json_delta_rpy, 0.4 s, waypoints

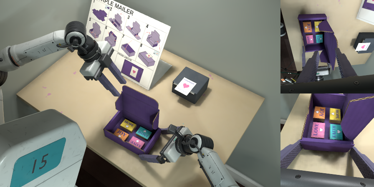R 496 -24 21, 1 71 -71, 100 -2 0, 128. L 510 134 244, 21 -38 -90, 97 21 14, 44. Base. Camera -11 -340 1087, 50 37 -78, 58 -82 -1

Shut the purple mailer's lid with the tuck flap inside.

{"right": {"position": {"x": -2.2, "y": 8.1, "z": -0.8}, "rotation": {"roll": 0.3, "pitch": -0.4, "yaw": 3.5}, "grip": 0.92}, "left": {"position": {"x": 34.2, "y": -12.7, "z": -33.0}, "rotation": {"roll": 0.3, "pitch": -2.1, "yaw": -9.5}, "grip": 0.03}, "base": {"forward": 0.3, "left": 0.1, "turn_left": 0.0}}
